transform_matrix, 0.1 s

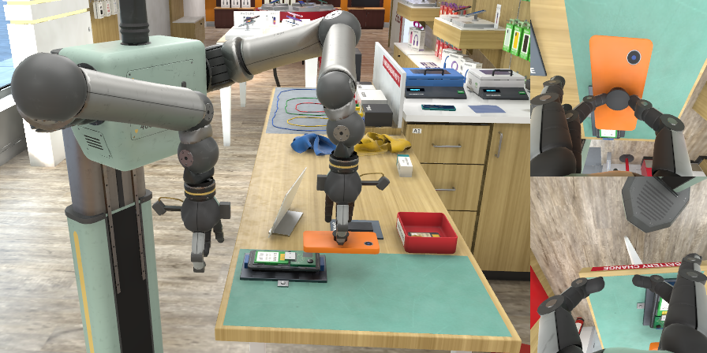R 380 -137 84, 0 0 -100, -58 82 0, 36, tips 0 -28 129, 23 94 137, 0 26 131, -23 94 137. L 552 106 105, 1 0 -100, 56 -83 1, 26, tips 0 22 143, 23 -82 144, 0 -21 145, -23 -80 145. Base. Camera 1077 -820 651, -58 73 -37, 79 62 0
right matrix: -0.818 -0.576 -0.003 0.380 -0.576 0.818 0.000 -0.137 0.002 0.002 -1.000 0.084; gripper: 0.036; thumb: 0.000 -0.028 0.129; index: 0.023 0.094 0.137; middle: 0.000 0.026 0.131; ring: -0.023 0.094 0.137
left matrix: 0.829 0.559 0.006 0.552 0.559 -0.829 -0.002 0.106 0.004 0.006 -1.000 0.105; gripper: 0.026; thumb: 0.000 0.022 0.143; index: 0.023 -0.082 0.144; middle: 0.000 -0.021 0.145; ring: -0.023 -0.080 0.145
base: 0.000 0.000 0.000

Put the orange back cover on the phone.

right matrix: -0.818 -0.576 -0.002 0.380 -0.576 0.818 0.000 -0.137 0.001 0.001 -1.000 0.084; index: 0.023 0.098 0.133; ring: -0.023 0.098 0.133
left matrix: 0.829 0.559 -0.003 0.504 0.559 -0.829 -0.003 0.084 -0.004 0.000 -1.000 0.105; gripper: 0.011; thumb: 0.000 -0.017 0.120; index: 0.023 -0.081 0.144; middle: 0.000 0.033 0.103; ring: -0.023 -0.079 0.145
